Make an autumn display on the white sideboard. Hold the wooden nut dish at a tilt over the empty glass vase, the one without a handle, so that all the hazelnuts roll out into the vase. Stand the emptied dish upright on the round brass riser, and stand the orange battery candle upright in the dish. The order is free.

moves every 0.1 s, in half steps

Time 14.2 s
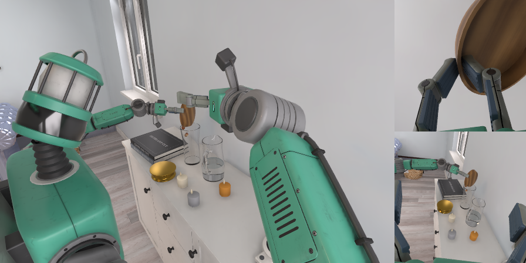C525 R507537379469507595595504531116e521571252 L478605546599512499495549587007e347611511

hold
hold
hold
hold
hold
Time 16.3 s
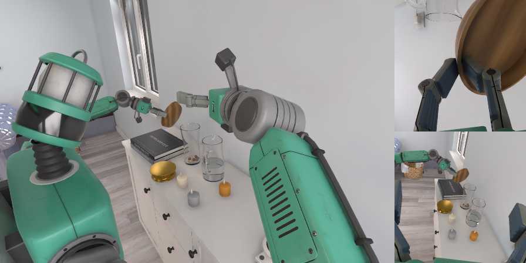C525 R507537379469507595595504531116e521572252 L457606538591540491502519598007e331603507

L447538468527516525500
L451544467528516523500
L456548466528516523500
L460552465527516525500
L467554467527516525500
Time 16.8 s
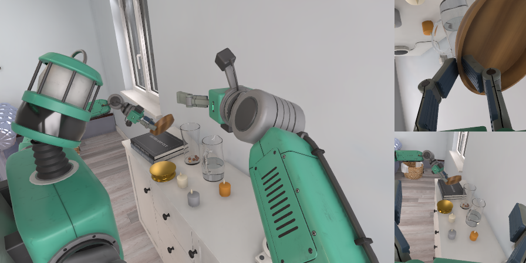C525 R506537379469507595595504531116e521571252 L443620529577563492516493598007e323600503

L471556469527516525500
L475560468527516525500
L479562470528516523500
L482564471528516523500
L488564471528514523500
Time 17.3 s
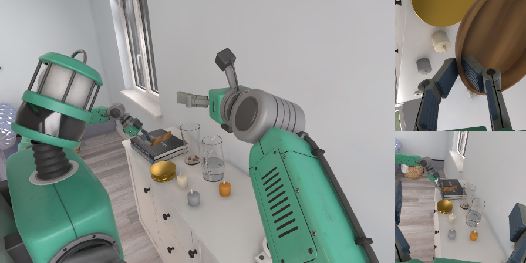C525 R507537379469507595595504531116e521571252 L436638522560580501534474590007e321601502

L492564473528514523500
L496564475527516525500e527520512
L498564478527516525500e532524515
L501566479527514522500e537528514
L502562483526514520500
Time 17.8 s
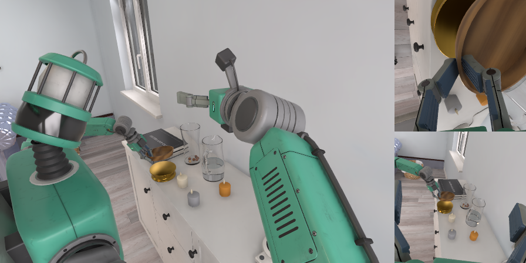C525 R507537379469507595595504531116e521571252 L436656516542589515553462576007e328606505

L502558486523512520500
L503548490515508513500
L502538493507504505500
L500526497
L498516497
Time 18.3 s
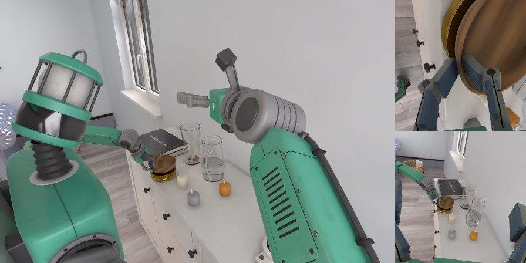C525 R507537379469507595595504531116e521571252 L436670514534591523562460568007e334610507

L499508498
L499504498500500500517
hold
hold
hold
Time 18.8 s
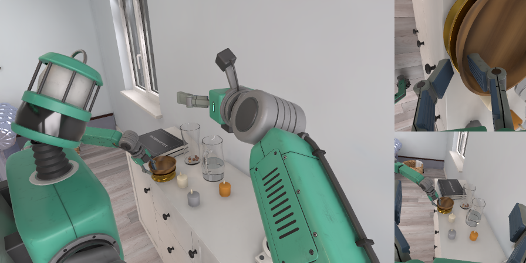C525 R507537379469507595595504531116e521571252 L436671514534591523562460568024e334611507

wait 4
L498496501
hold
hold
L499498498
hold
hold
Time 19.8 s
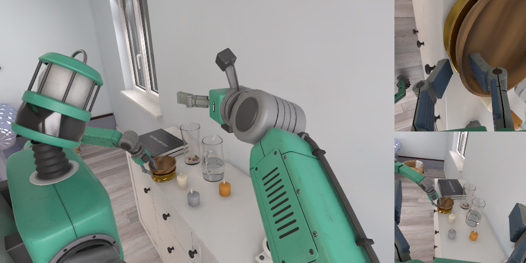C525 R507537379469507595595504531116e521571252 L436671514534591523562460568024e334611507

L498492497
L496484495
L494470492
L496458482501502502540
L513454462504508505540
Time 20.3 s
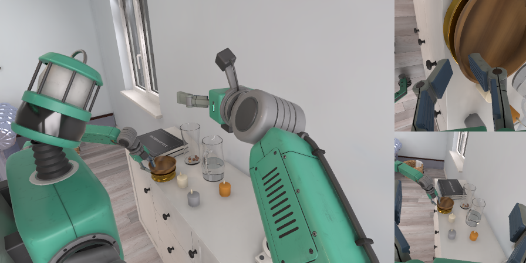C525 R507537379469507595595504531116e521571252 L435666513534591523562460567024e333609507

L534456440506514511540
L554466427507518515540e594518526
L568476421508520517533e618524524
L576482422508520517500e633522518
L579484428508520517500e639514508
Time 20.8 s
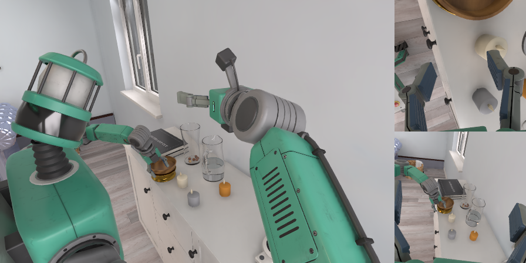C525 R507537379469507595595504531116e521571252 L452658493525594524578466552067e358613513

L582490433508520517500e638510498
L586492438508522517500e641504486
L591492444508522517500e637498477
L593494450510520515500e628498469
L596494458508520514500
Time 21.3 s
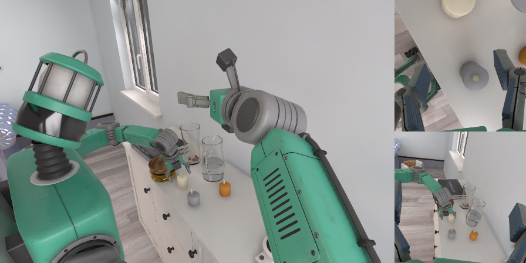C525 R507537379469507595595504531116e521571252 L477657477515595528591476533077e394614508

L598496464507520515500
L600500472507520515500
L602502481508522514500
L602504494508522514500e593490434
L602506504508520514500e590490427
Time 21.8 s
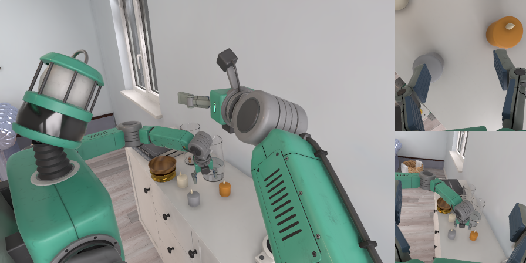C525 R507537379469507595595504531116e521571252 L503658472506594532598488515077e423609493

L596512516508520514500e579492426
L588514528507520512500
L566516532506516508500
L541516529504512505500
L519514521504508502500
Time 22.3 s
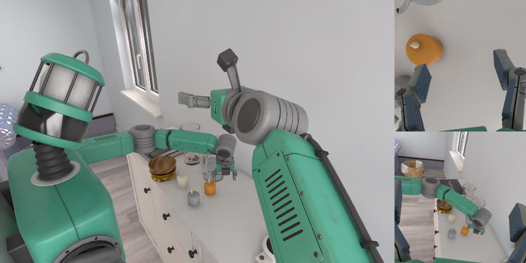C525 R507537379469507595595504531116e521571252 L524662478500593537600500499077e440608476

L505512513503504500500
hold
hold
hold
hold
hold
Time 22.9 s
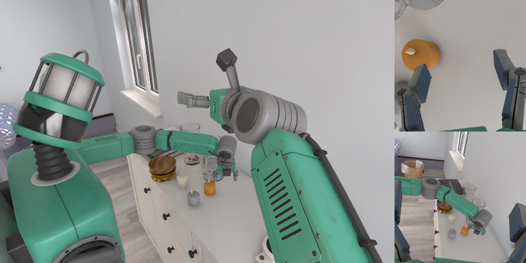C525 R507537379469507595595504531116e521571252 L525664479501593538600500498077e441608475

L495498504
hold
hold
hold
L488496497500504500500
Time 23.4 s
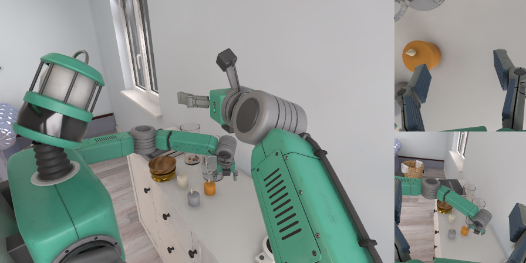C525 R507537379469507595595504531116e521571252 L525664479501593538600500498077e440608475

L475496494502506499500
L457498493504510499500
L441502493506514501500
L435510498506518501500
L438520505504518499500e452520545
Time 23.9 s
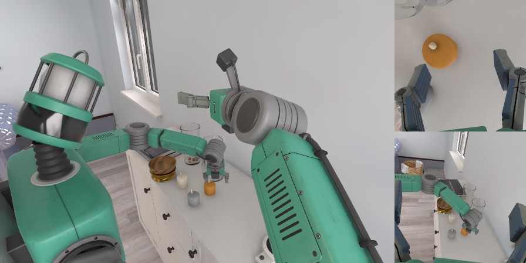C525 R507537379469507595595504531116e521571252 L513665477506591541599500487077e431609486

L454538516504512499500e465524530
L471548525503508500500e475528517
L488550527e487528505
L498542524e498522497
L500530516
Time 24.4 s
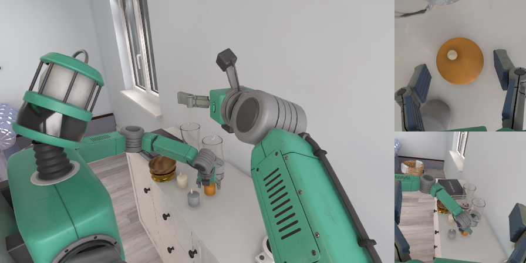C525 R507537379469507595595504531116e521571252 L507677483509590543598500480077e424615491

L499516508
L498506504
hold
hold
L497498500500500500468
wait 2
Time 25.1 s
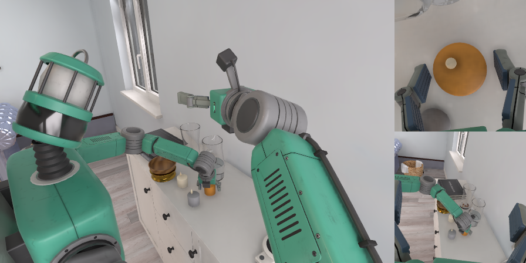C525 R507537379469507595595504531116e521571252 L507680484508590543598500480077e424616491

hold
hold
hold
L497492500
L496488498500500500492
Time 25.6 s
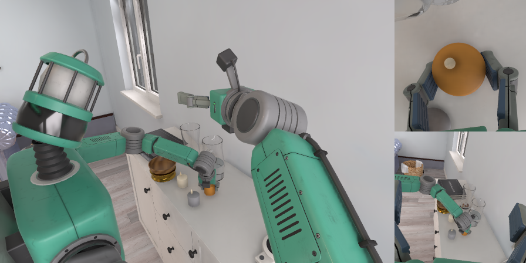C525 R507537379469507595595504531116e521571252 L507680484508590543598500480051e424616491

L495478494
L495466487
L494456482
L494454479
L494460482
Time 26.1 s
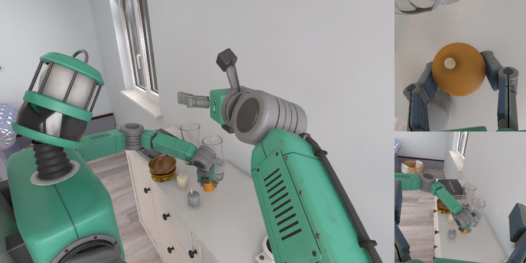C525 R507537379469507595595504531116e521571252 L506672481509590543598500480051e424612492

L496468488
L495480494
hold
L497496500
hold
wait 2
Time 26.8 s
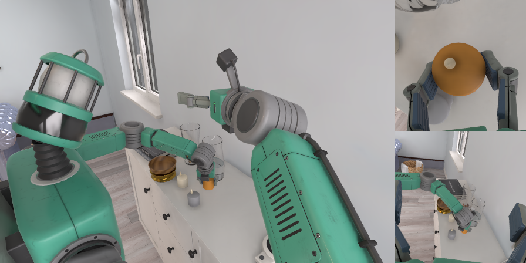C525 R507537379469507595595504531116e521571252 L506667479508590543598500480051e425610492

L497484500
L493470495499502498500
L482452484499504498500e493484508
L466440476500508500500e485482514
L439438490501510502500
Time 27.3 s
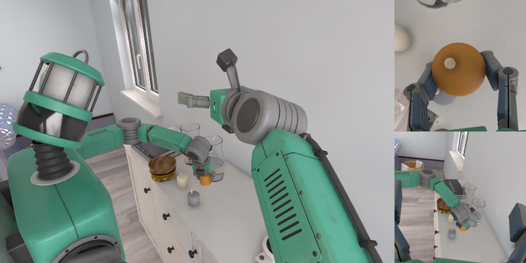C525 R507537379469507595595504531116e521571252 L501657475511590542597500476051e422606494

L414442514500510500500
L404458540500510500500
L404472560498512501500
L410486573498512501500e395498547
L415494579498510501500e390504541
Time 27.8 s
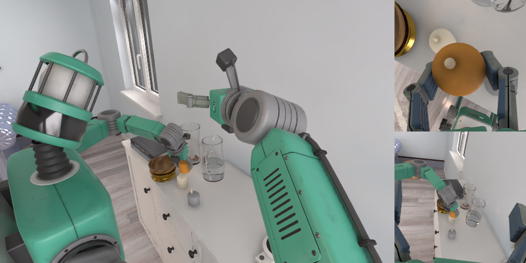C525 R507537379469507595595504531116e521571252 L477649489516590540594499465051e398601508

L419500581501510502500e391500532
L423506583501512502500e392498524
L427512585500512500500e393504515
L430516585500510500500e395510509
L434526585500510500500
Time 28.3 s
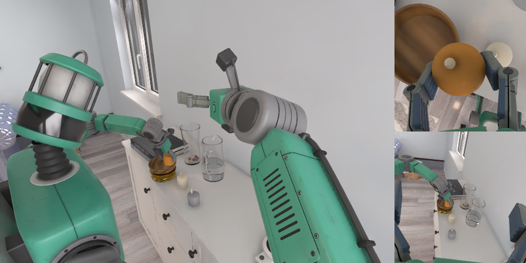C525 R507537379469507595595504531116e521572252 L458653512520590539590500456051e368602514

L439532581500510500500
L449536568502510499500
L463538550502508499500
L476536531501506502500
L485532520501504502500
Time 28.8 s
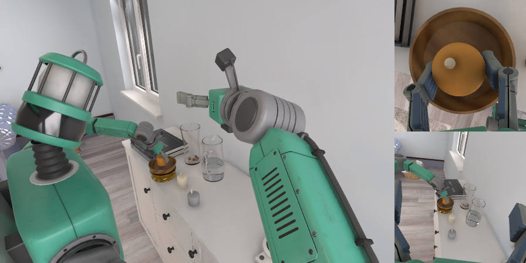C525 R507537379469507595595504531116e521572252 L448663526522590538586500449051e352604513

L492526506
L496520501
L499512498
L499504498499500498521
L500500497
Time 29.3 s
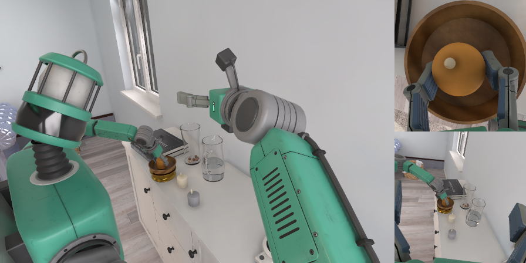C525 R507537379469507595595504531116e521571252 L447668527523590537586499449051e351605512

L499500498500500500500
hold
hold
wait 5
L500496497
hold
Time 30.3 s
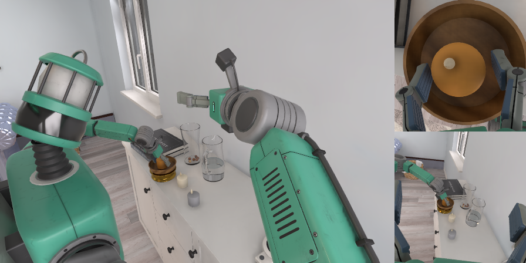C525 R507537379469507595595504531116e521571252 L447668527523590537586500449073e351605513

L500496497
hold
hold
L499492498
L498484497
L494466492e494498499
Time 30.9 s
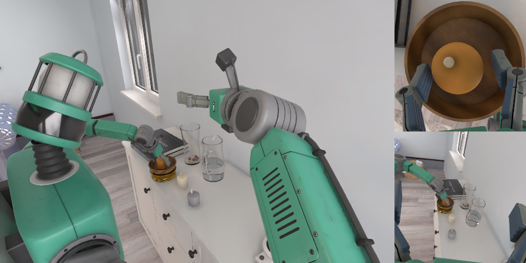C525 R507537379469507595595504531116e521572252 L447666526523590537586500449073e351605513

L490448487
L486426478
L482410471
L479414463
L476426463
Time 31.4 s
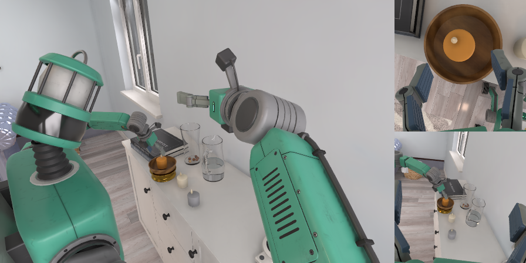C525 R507537379469507595595504531116e521572252 L444648520523590538586499448073e347599512

L481448472
L488468481
L495486491
L498494497
hold
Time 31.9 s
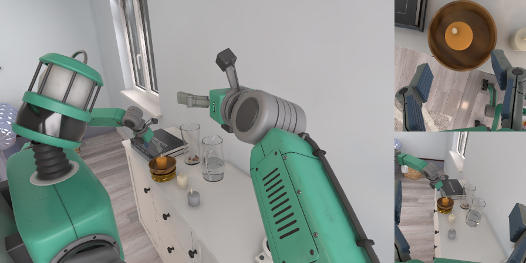C525 R507537379469507595595504531116e521572252 L441640516523590537586500448073e345597511

hold
hold
hold
hold
hold
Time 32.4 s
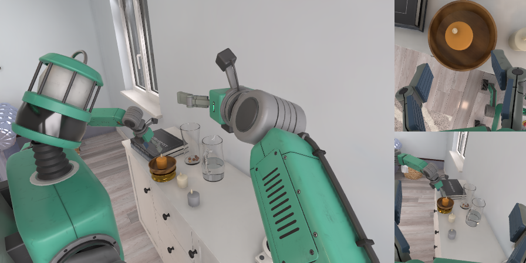C525 R507537379469507595595504531116e521572252 L441640516523590537586500449073e345597511

done
